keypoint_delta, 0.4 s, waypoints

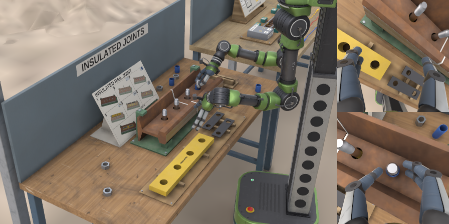R 171 1297 2336, -58 81 1, 2 0 100, 46, tips 0 -31 146, 12 30 147, -12 35 147. L 135 1261 1937, -47 86 20, 5 -20 98, 126, tips 0 75 145, 12 -74 147, -12 -74 147. Base. Camera 1415, 0 54 84, 100 0 0

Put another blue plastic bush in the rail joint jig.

R489413518495499499503499514t500495500i500505500m500501500 L500500500 B500500500
